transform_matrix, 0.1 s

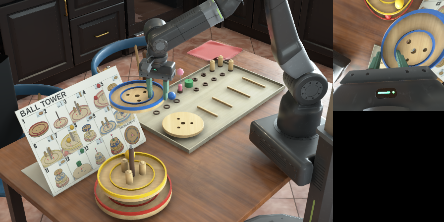R 271 438 252, -2 0 -100, 68 73 -1, 42. Base. Camera -1066 1063 1152, 75 -37 -55, -44 -90 -1
matrix: -0.729 0.685 -0.017 0.271 0.685 0.729 0.003 0.438 0.014 -0.010 -1.000 0.252; gripper: 0.042
base: 0.000 0.000 0.000

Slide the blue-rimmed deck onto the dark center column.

matrix: -0.812 0.584 -0.014 0.261 0.584 0.812 0.008 0.451 0.016 -0.002 -1.000 0.259; gripper: 0.032
